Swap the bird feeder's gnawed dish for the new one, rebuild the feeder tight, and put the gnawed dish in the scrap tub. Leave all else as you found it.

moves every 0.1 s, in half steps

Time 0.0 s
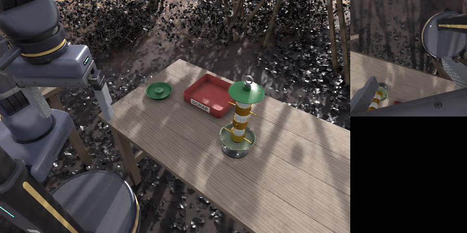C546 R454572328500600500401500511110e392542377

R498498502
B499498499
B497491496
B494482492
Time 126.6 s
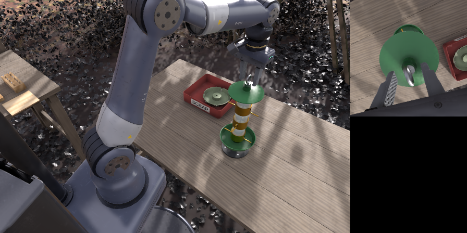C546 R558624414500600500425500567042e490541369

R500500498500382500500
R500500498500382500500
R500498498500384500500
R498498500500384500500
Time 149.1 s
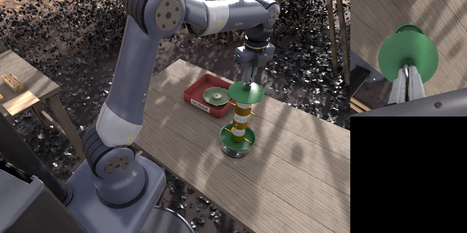C546 R558625414500600500594500535006e491541369

hold
hold
R500498500
hold
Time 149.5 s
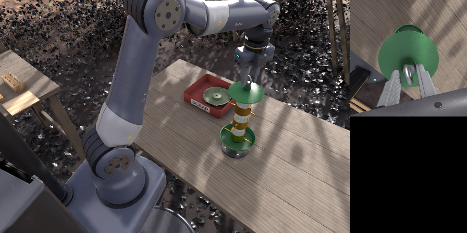C546 R558625414500600500594500533032e491541369

hold
R498496498500500500540
R498486498500500500540
R500468498500500500537
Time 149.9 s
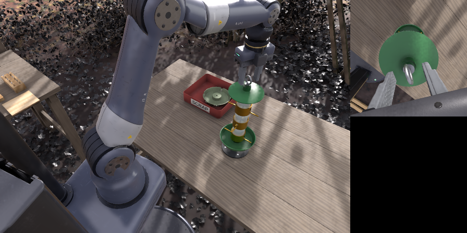C546 R558624414500600500594500533051e490541369

R500446498
R498428498
R488412492
R478404485
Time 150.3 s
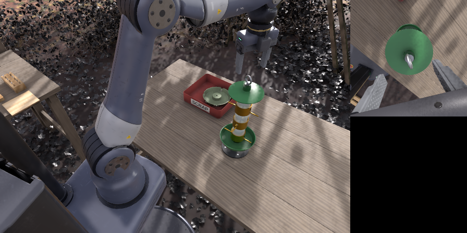C546 R557609414500600500594500533079e487539367

R461406475
R447416465
R437432458
R437448458
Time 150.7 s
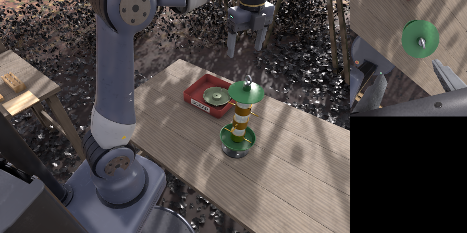C546 R547591407500600500594500533079e476533360

R451468467
R470484481
R488494490
hold
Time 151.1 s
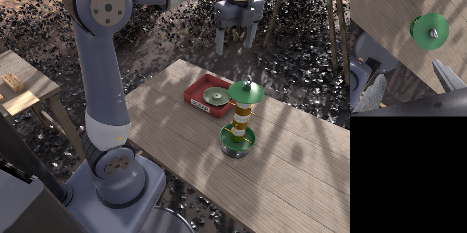C546 R539586402500600500594500533079e469531355

hold
hold
hold
hold
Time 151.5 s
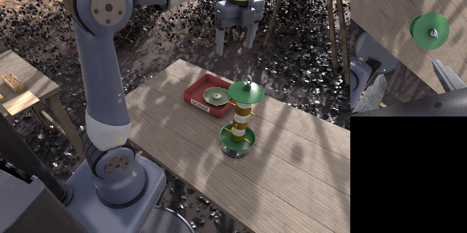C546 R539586402500600500594500533079e469531355

hold
hold
hold
hold
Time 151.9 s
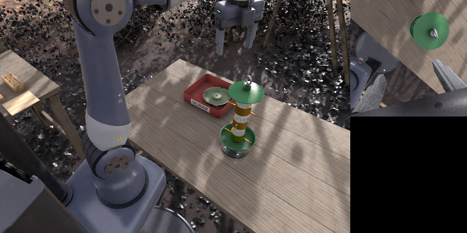C546 R539586402500600500594500533079e469531355

done
